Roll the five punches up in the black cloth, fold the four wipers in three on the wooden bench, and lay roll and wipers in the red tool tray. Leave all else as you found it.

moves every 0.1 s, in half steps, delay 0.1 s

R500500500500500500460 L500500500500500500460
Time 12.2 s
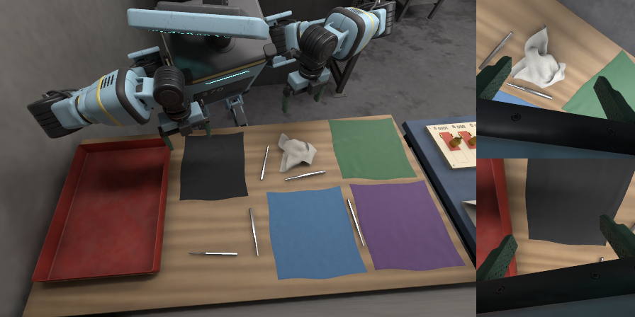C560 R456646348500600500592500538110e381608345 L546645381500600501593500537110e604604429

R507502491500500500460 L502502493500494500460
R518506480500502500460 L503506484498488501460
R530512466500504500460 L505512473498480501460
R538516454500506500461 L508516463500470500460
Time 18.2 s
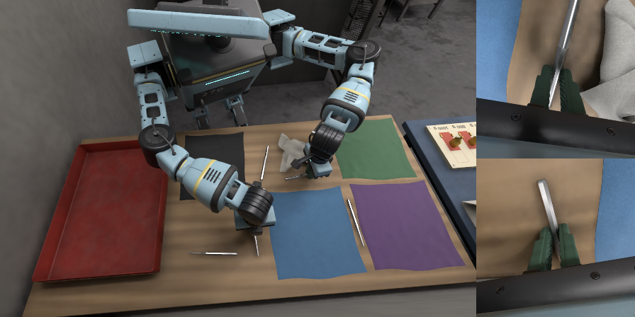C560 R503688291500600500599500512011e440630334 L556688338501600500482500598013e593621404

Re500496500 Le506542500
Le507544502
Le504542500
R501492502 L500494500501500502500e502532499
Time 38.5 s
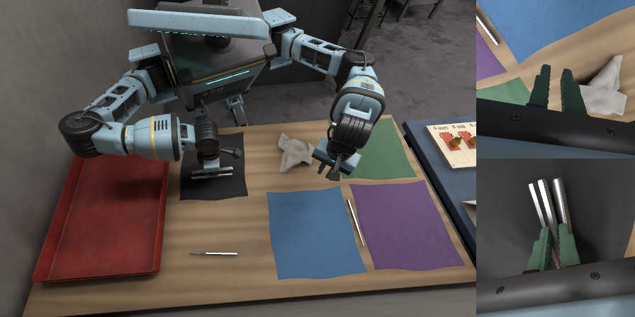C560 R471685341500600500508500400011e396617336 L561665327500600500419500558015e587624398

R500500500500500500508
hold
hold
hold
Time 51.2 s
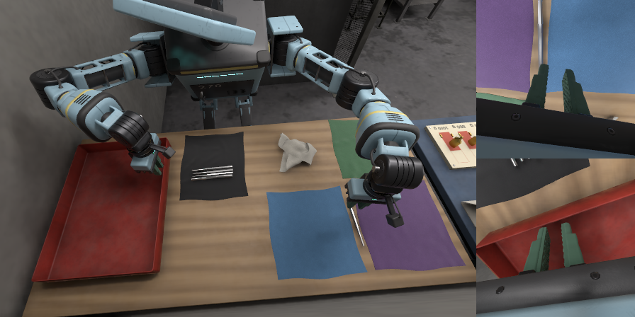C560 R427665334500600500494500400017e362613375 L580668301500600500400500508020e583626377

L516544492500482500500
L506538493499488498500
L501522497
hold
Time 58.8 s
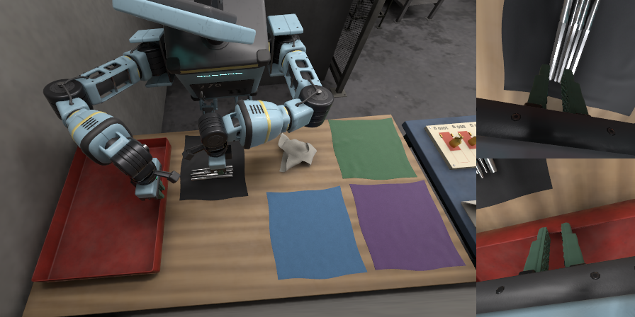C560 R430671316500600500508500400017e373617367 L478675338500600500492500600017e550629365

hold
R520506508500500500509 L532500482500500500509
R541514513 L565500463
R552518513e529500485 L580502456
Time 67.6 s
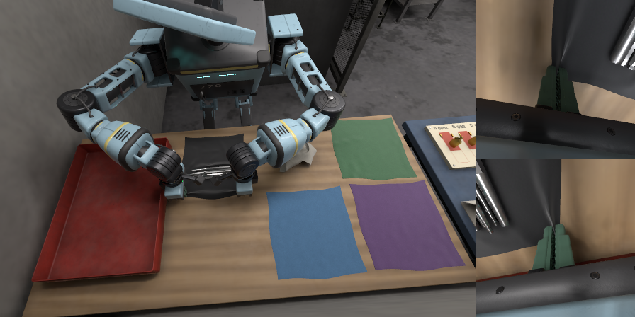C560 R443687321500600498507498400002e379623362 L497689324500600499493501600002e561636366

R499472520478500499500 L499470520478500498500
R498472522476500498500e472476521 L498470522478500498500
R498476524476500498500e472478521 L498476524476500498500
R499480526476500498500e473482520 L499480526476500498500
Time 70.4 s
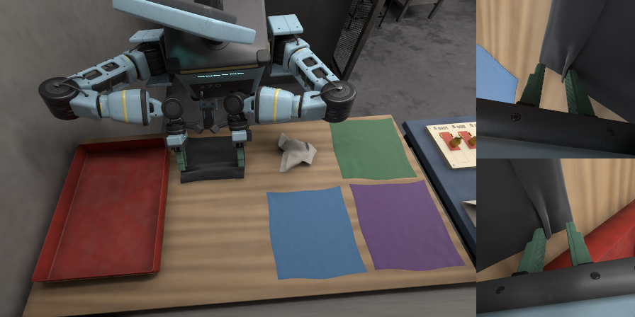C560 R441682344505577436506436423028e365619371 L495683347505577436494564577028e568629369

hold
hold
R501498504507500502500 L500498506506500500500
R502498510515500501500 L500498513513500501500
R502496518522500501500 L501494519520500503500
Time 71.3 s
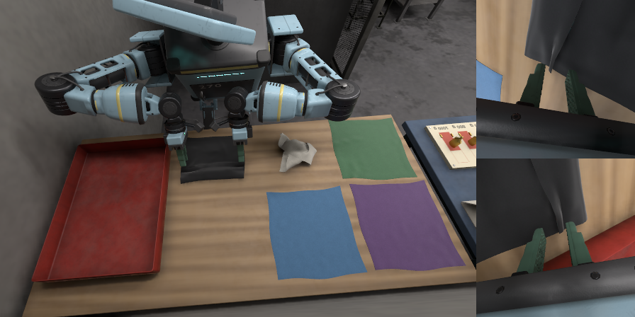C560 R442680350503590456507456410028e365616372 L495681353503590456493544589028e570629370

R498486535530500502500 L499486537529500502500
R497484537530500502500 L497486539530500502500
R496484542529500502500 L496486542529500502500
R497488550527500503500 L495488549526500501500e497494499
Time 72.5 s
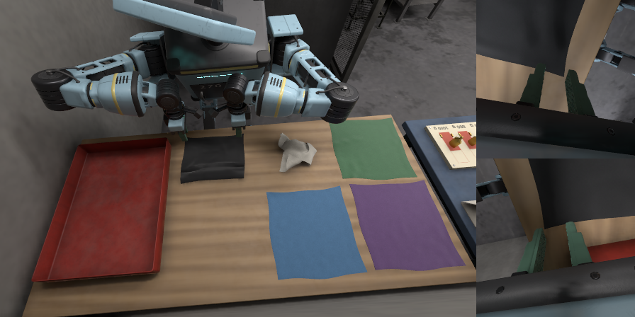C560 R440680378500600501508501400028e364613374 L493681382500600500493500600028e569631369

L500504500
L500500500
hold
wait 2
R501506497 L502506499
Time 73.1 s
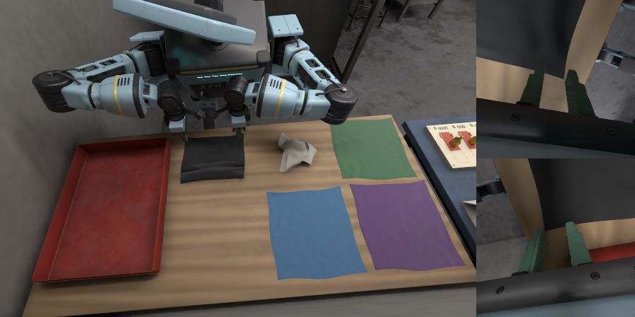C560 R440681378500600501508501400028e365614373 L493682382500600500493500600028e569632369

R501512497 L504512499
R502518499 L504516499
R502522499 L506520498
R501522497 L506522498
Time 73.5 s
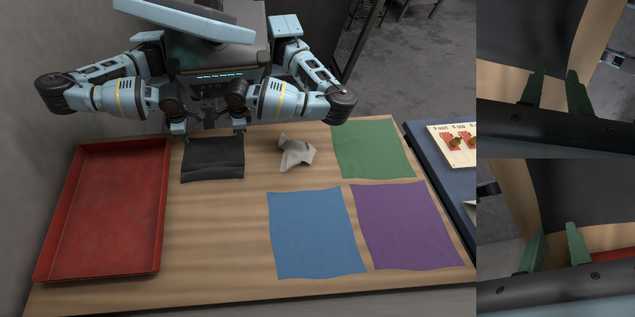C560 R441684378500600501507501400028e365615372 L494685381500600499493501600028e570634369

R501522497 L506520498
R500518500 L506516498
R500510500 L504512499
R500504500
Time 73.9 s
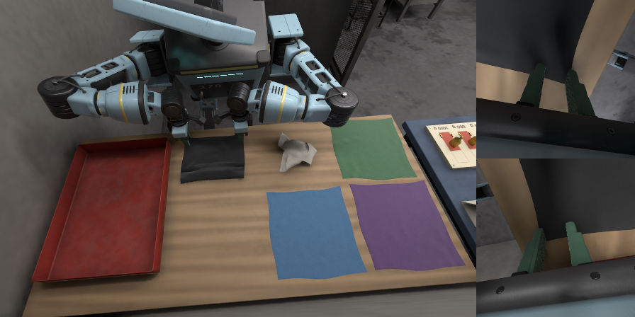C560 R441688377500600501508501400028e366618371 L495689381500600500493500600028e571636370

hold
hold
R502504499
hold
R500506500
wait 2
R500506500502500499497 L502504499502500499497
hold
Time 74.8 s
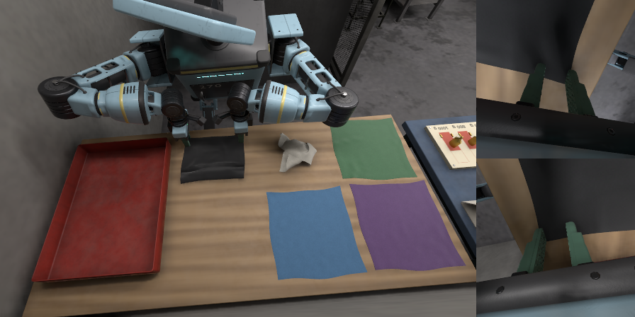C560 R441688377500600500507500400028e366618371 L495689381500600500493500600028e571637370

R500504500502500499497
L500504500500500500497
R500506500500500500497
L501504502500500500497
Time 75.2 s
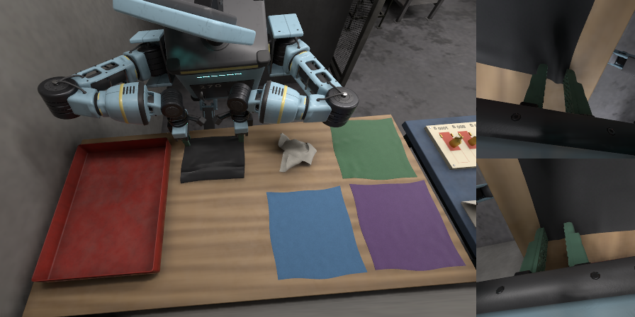C560 R441688377500600501508501400023e366619371 L495689381500600500493500600023e572637370

R500504500502500499497
L500504500500500500497
R500506500500500500497
L500504500500500500497
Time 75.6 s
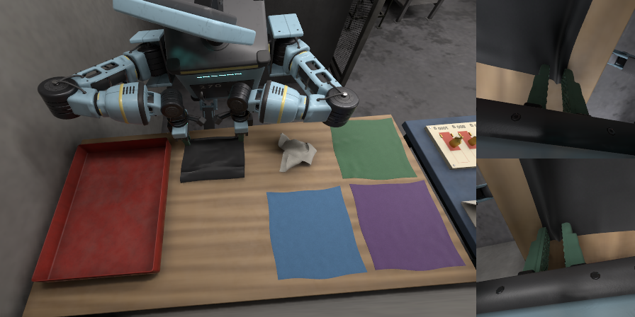C560 R441688377500600501507501400018e366619371 L495689381500600500493500600018e572637370

R499504503501500502497
L500504500500500500497
R500504500502500499497
L500504500500498500497
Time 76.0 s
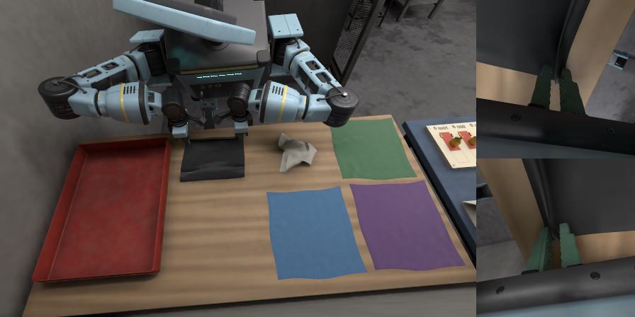C560 R441688377499600500507500400013e366618371 L495689381500600500493500600013e572637370

R500504500500500500497
L500504500502500499497
hold
hold
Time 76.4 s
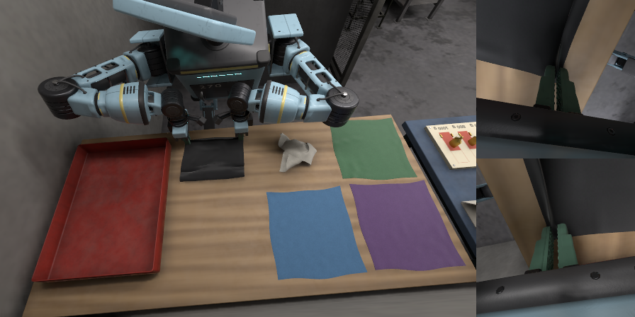C560 R441688377500600500507500400008e366619371 L495689381500600500492500600005e572637370

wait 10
R500502500502500499497 L502504499500500500497
L502502499
R500500500
R499498498 L499500498
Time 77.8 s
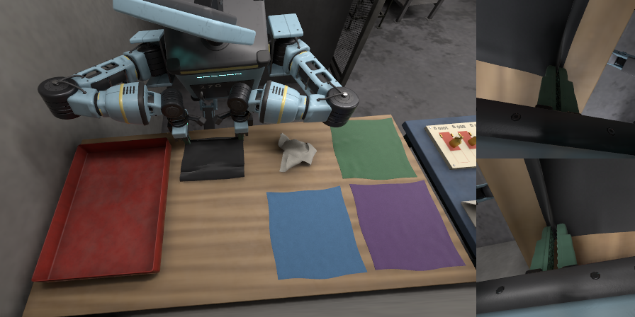C560 R441688377500600501507501400006e366619371 L495689381500600500493500600002e572637370

R500490494e501488504 L500492496
R500480489 L500480489
R502466482 L500464483
R502456476 L499454479502500499500
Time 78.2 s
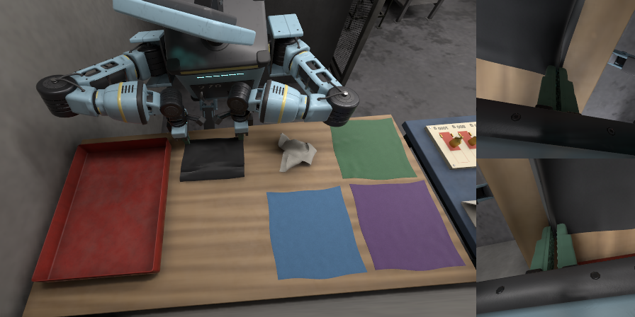C560 R441686376500600501508501400006e366617372 L495687380500600500493500600002e572636370

R501452474503500501500 L500452477
R502454476504500500500 L502454476504500500500
R501454474504500500500 L503454473504500500500e501472504
R502456470505500502500 L502456470504500500500
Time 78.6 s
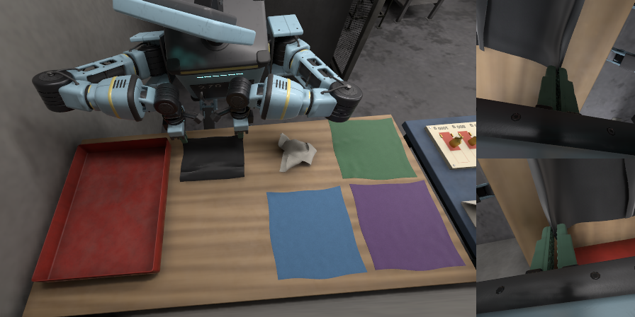C560 R441676371500600503507503400006e365613373 L495676375500600502492498600002e572630371

R502460465505500502500 L500460466504500500500
R503464461506500500500 L501464463506500500500
R502466459506500500500e510486498 L503466461506500500500
R502468459506500500500 L504468458506500500500
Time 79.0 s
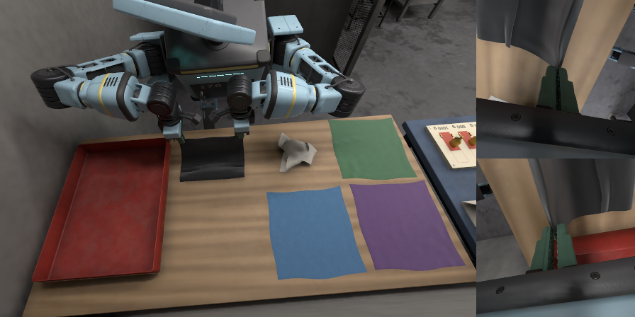C560 R442666364499600507507507401006e366611373 L496667368500600506492494600002e571626371

R503476456507500502500e507496495 L503476456507500502500e494478500
R504484452507500502500e522500485 L504482452509500501500e492472503
R505488449509500501500e525500482 L505486449509500501500e485482501
R504490447509500501500 L503490450509500501500e483490495
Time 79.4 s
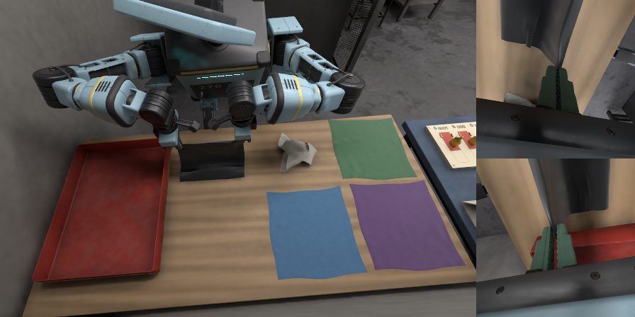C560 R442661354499599513508513401006e370609371 L497662358499599513493487599002e570622371

R503498450510500503500 L503500450511500500500e481494494
R503504450511500502500 L503504450511500500500e482490496
R503510450511500500500 L505510449511500500500e476498492
R503514450511500500500 L503512450511500500500e473506491
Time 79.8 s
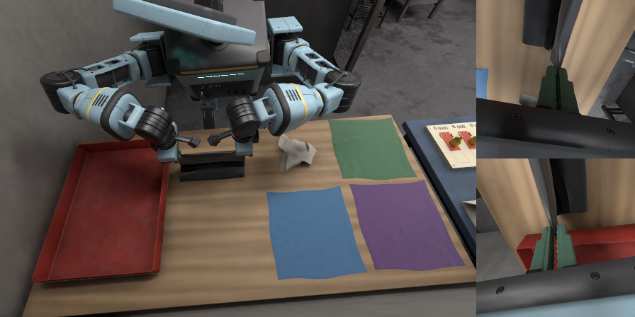C560 R443660343498598521507521403006e377610367 L497661347498598521493479598002e566620370

R504518452513500501500 L502518452511500500500
R502524454513500501500 L503524456513500500500e466510489
R502528459513500501500 L504528458513500501500e464504490
R501534463513500501500 L503532461513500501500e459512487
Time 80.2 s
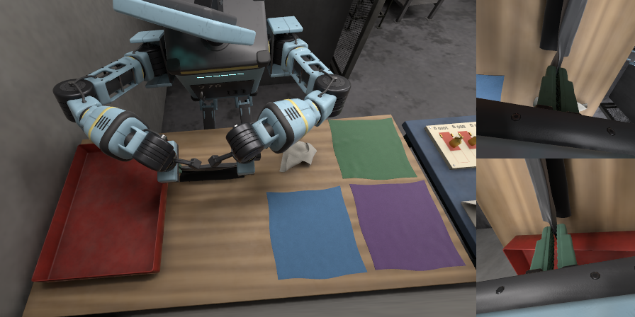C560 R444664332498595531507531405006e385614362 L498665336498595530493470595002e559621367

R503538467515500501500 L502536465515500501500
R502540470516500503500 L502540470515500501500
R501542474516500503500 L501542474515500501500
R501546480515500501500 L501544480515500501500
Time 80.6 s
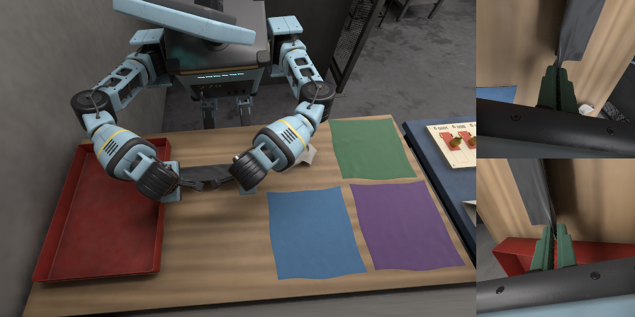C560 R444671324497591542507542410006e394621358 L498672328497591541493459591002e549626365

R500544487513500501500 L501544487515500501500
R500538494511500502497 L500540494511500500500
R499532498 L500532500506500500500
R499522503504500500500 L501522502504500500500
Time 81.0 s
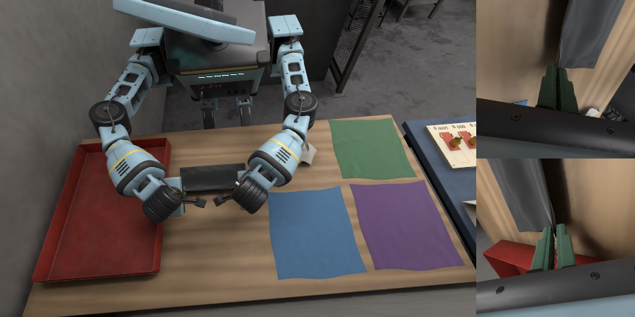C560 R444681321496585552506552415002e402629355 L498682325496586551493449586002e540633364

R499510503
R500504500500500500497 L500504500
L500500500
hold
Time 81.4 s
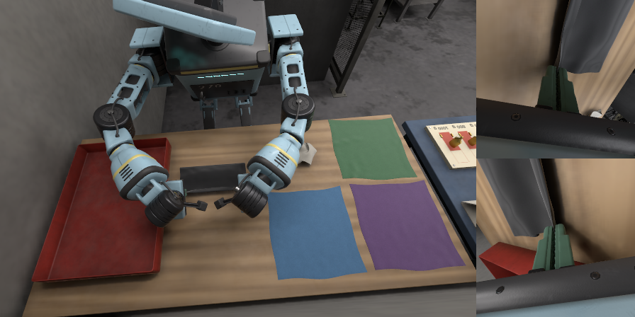C560 R444684321496584554506554416002e403631355 L498685325496585552494447585002e539635363

R500500500500500500524 L500500500500500500525
L500500500
hold
hold
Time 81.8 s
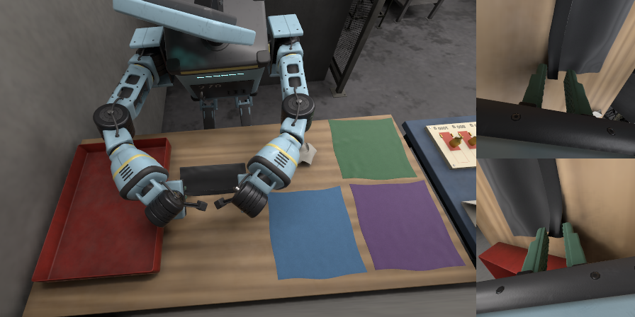C560 R444684321496584554506554416026e403631355 L498685325496585552494447585027e539635363

hold
hold
R502496493494500500500 L501496491494500500500
R501492485487500499500 L502490482487500499500
R501484478480500497500 L504482475478500498500
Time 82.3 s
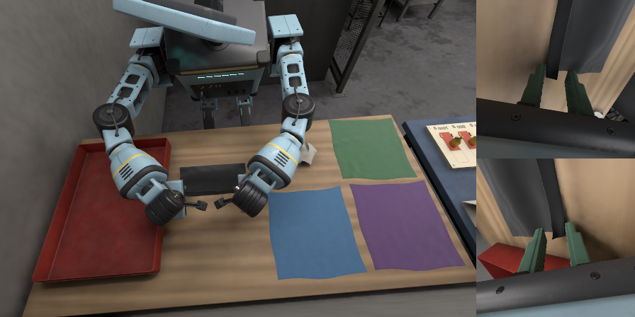C560 R444684320496586551506551414026e402630355 L499684324496587550494450586027e539635363

R501478474476500498500 L507474474471500498500
R504472477473500497500 L513466476470500498500
R505472483474500499500 L515466484471500498500
R501482491485500499500 L510476492482500498500
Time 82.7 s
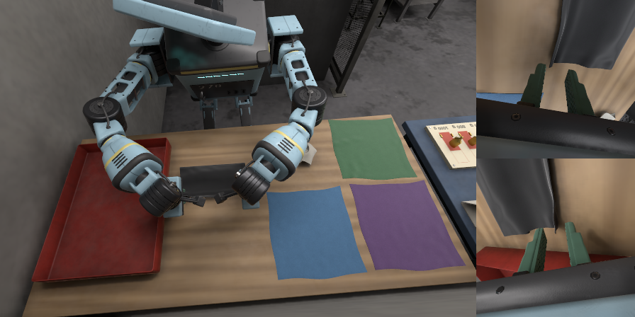C560 R445678315498594534507534406026e398625356 L501678319498595531493469595027e546629364

L503490497494500500500
hold
R500500500500500500500 L500502500
hold
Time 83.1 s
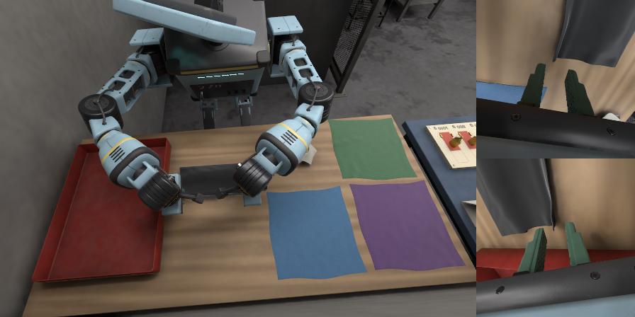C560 R445677315498595530507530405026e396623357 L501676318498597525493475596027e550626365

R500496500497500499540 L503498501498500501500
R503484497489500498540 L515482494487500499500
R507472495478500499540e479468512 L533464492478502498500
R519468512476500498534 L556464503478504499500
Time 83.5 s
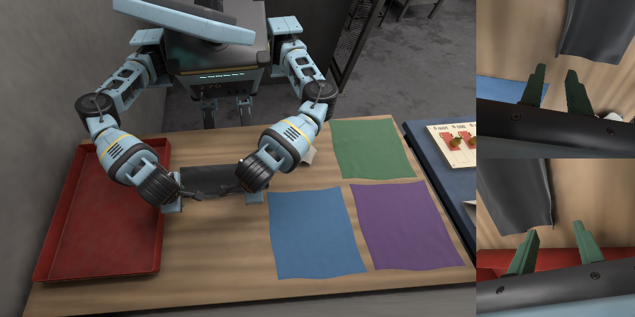C560 R445675314498597524507524403053e395622357 L504674317499598519493481598027e553625366

R534476530478500499500 L573474514485504499500e583474529
R545486541485500499500 L581480517489504500500
R548494550489500500500 L583480518492504501500
R548494555491500499500 L583482518494506500500
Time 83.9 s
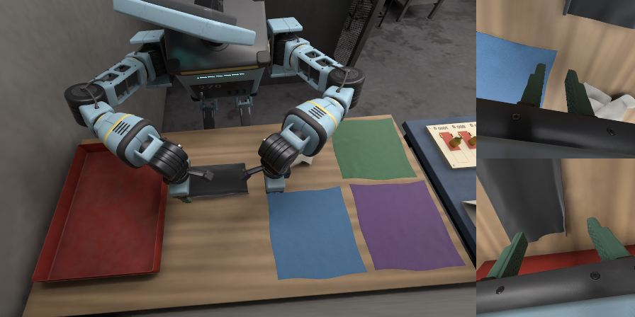C560 R453670321499600510507510401080e391615360 L520668320499600507496493600027e570619372

R550494556491500499500 L580482520493506498500
R547496551493500498500 L573484518493504498500
R539498543495500498500 L563486515494504500500
R530498534496500500500e513484501 L548488510496504500500
